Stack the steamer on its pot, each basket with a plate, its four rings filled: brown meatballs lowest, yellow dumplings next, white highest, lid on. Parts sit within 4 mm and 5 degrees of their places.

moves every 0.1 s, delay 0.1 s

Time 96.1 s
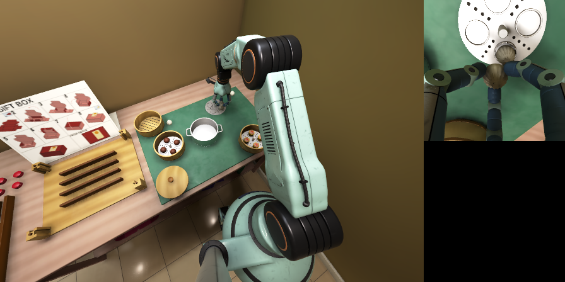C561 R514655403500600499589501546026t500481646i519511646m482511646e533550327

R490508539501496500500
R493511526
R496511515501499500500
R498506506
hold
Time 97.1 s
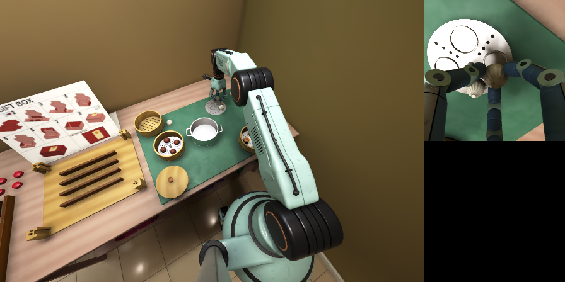C561 R510663418500600500587500550026t500481646i519511646m482511646e531575337

R500515500
R500508500m509493495
hold
hold
hold
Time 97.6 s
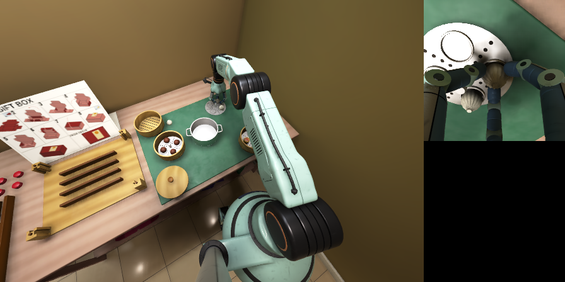C561 R510668418500600500587500550026t500480646i519511646m481510646e530579338

R500501500t500504498i495498498m505497498
R500502500t500501500i500499500m501500500
Rt500498500i502501500m498501500
R500500500t500496500i503502500m496502500
R500494500t500488500i509506500m490506501
R499486499500499501500t500487500m489507501
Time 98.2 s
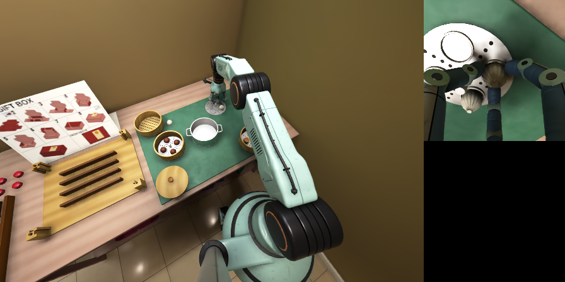C561 R510668418500600500587500550032t500477646i522512646m479512646e530579338

R491475494500496501500t500492500i506504500m493504500
R480470488500493500500m498501500
R466476480500489500500
R456487475500487500500
R451495473500485500500
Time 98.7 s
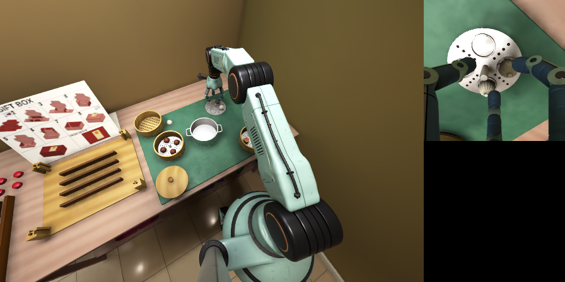C561 R502657413499600500581501559051t500467647i529517647m471517647e527568334

R451500472500485500500
R452502472500485500500
R452502472499484500500
R452503473499484500500
R451504472500484500500
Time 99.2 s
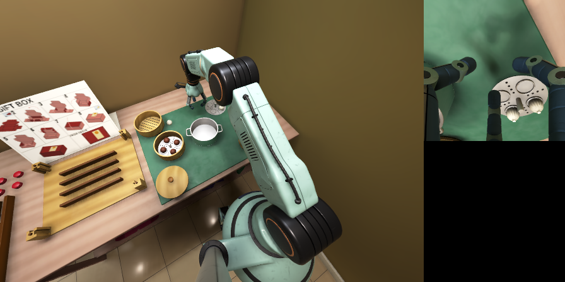C561 R473656397500600500558500581050t500467647i529517647m472516647e510562325

R452504472500484500500
R452503472500485501500
R453503474500486501500
R456502475500488500500
R465502480499492500500
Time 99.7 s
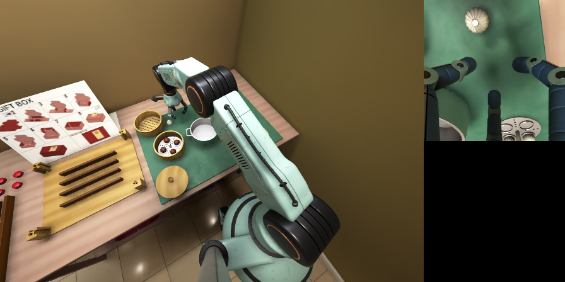C561 R447658382500600500533500594050t500467647i529517647m472516647e497566318

R477501487500495501500
R489501494
hold
hold
hold
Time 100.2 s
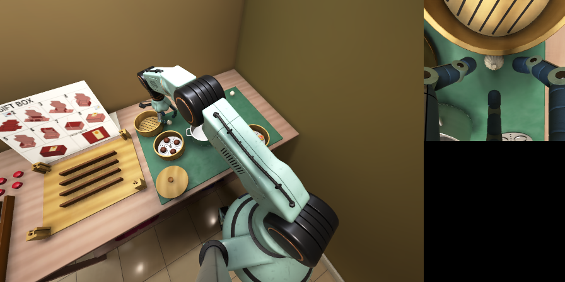C561 R438658377499600500527500596050t500467647i529517647m472516647e494567316

R500507500t500505500i496498500m504498500
R500515500
R500519500t500505500i496498500m504498500
R500518500t500505500i496498500m504498500
R501516500499500499500t500505500i496498500m504498500
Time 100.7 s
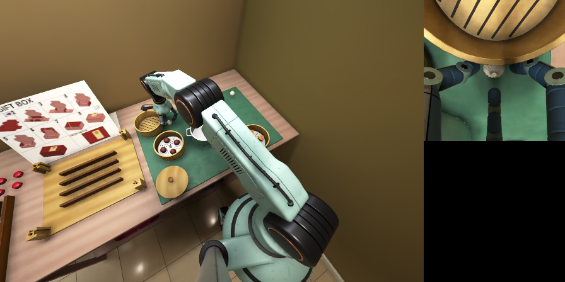C561 R438666377499600500527500596040t500473647i525514647m476514647e493571317

R500512500t500505500i496498500m504497500
R500507500500500500500t500505500i496497500m504497500
R500502500t500505500i496497500m504497500
Rt500505500i496497500m504498500
Rt500501500i498499500m502499500
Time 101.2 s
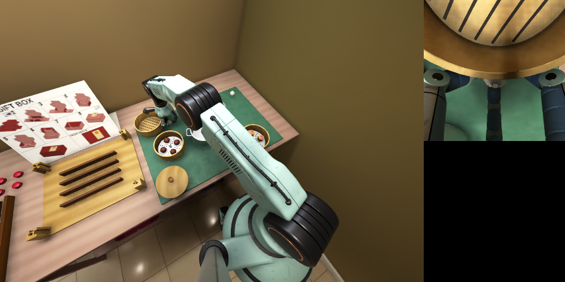C561 R438669377500600499527501596027t500480647i520511647m481511647e492574318

R500499500t500503498i496498498m505498498
R500492500t500506497i491495496m509495496
R503484501t500509496i489494494m512493494
R516480505500503500500
R530480511500507500500
R542486515500509500500
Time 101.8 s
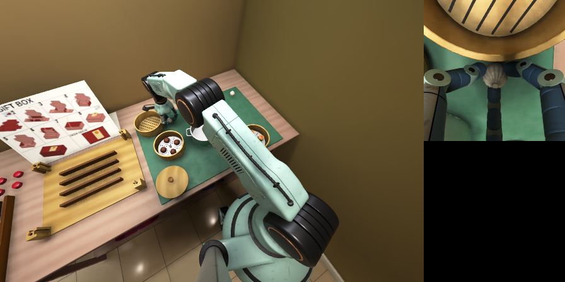C561 R441663378500600500529500596025t500480646i519511646m482510646e495569317

R547493517500510500500i490494496
R548498517500511500500
R549500517500512500500
R550500517500512499500
R550500518500512499500
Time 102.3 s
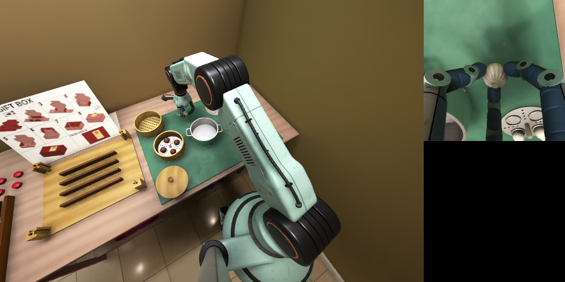C561 R469659388499600500549500587025t500480646i519511646m482510646e511556322

R549501517500511500500
R549501517500511500500
R546501516500510499500
R543501515500509499500
R533500512500506500500
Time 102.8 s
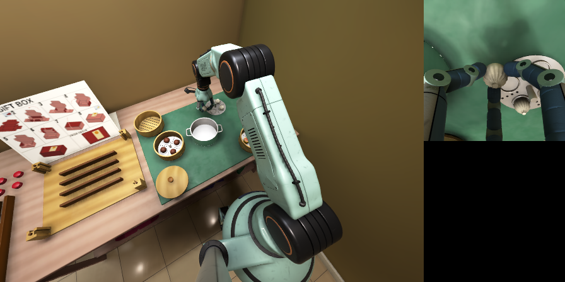C561 R495660397500600500566500575025t500480646i519511646m482510646e524554327

R522500508500503500500
R511501504
hold
hold
hold
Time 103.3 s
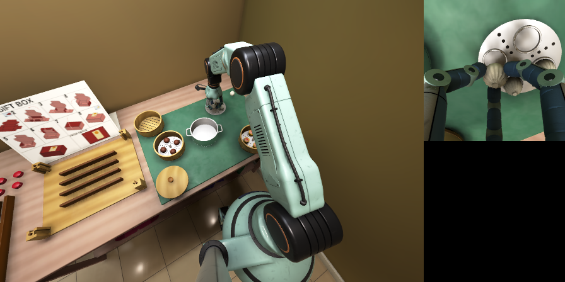C561 R503660400499600500569500573025t500480646i519511646m482510646e527554328

R500509500
R499517500
R499519500500501500500
R500514500
R500509499
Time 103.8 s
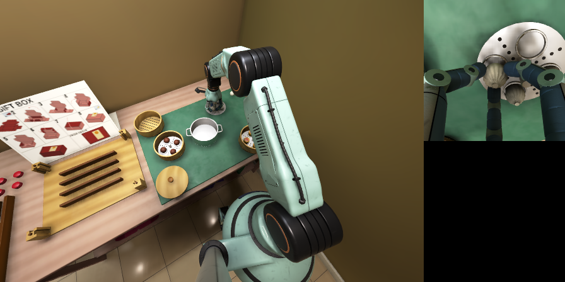C561 R503666400500600500569500572025t500480646i519511646m482510646e527558330

hold
hold
hold
R500501501t500504499i495497498m505497498
Rt500499500i499500500m501500500
R500502500t500498500i502501500m498501500
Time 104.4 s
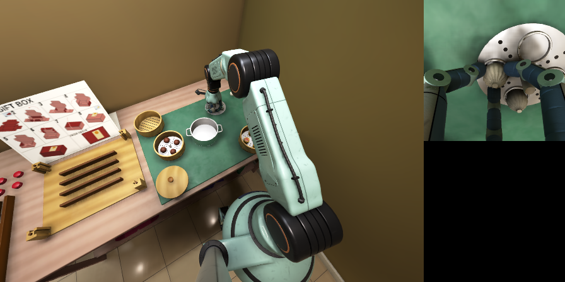C561 R503668400500600500569500572026t500479647i519511646m482510646e526559330

R500501500t500496500i504502500m496503500
R500496500
R500489500t500497500i502502500
R500478500t500498500
R500470499t500498500m499501500
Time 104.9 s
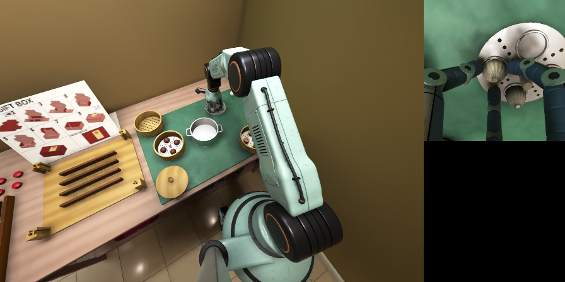C561 R503663400500600500569500572035t500475647i523513646m478513646e527556329

R500464499
R500463500
R500470501
R500480501
R500491500
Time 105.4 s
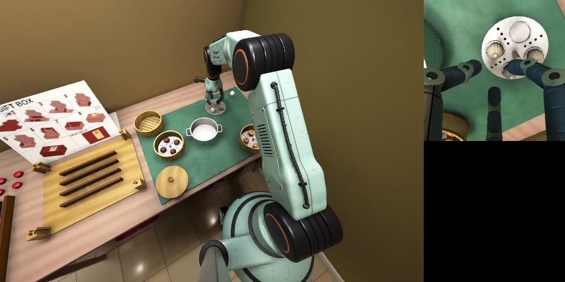C561 R503646400499600500569500572037t500474647i523513647m477513646e528548325

hold
R500500500
hold
B500500501
B504502510
B511507525
B518511542
